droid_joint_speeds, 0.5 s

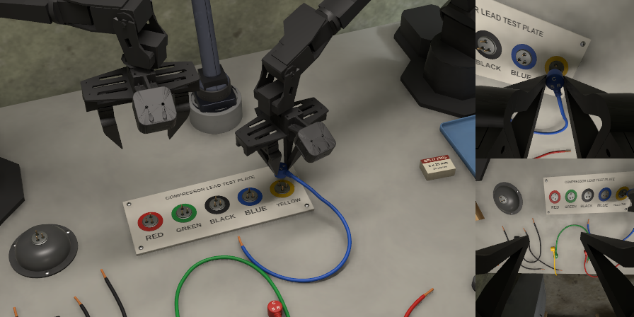R joints 54 6 79 -1 98 53, 284 -164 241, -2 -5 -100, -2 100 -5, 66. L joints 68 23 90 -1 67 83, 229 53 61, 1 0 -100, -26 97 -1, 21. Camera 1110 -243 970, -70 18 -69, 29 96 -5

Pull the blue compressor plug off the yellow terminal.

[0.00, 0.00, 0.00, 0.00, 0.00, 0.00, 0.00, 0.00, -0.13, -0.38, 0.00, 0.51, -0.09, 0.84]
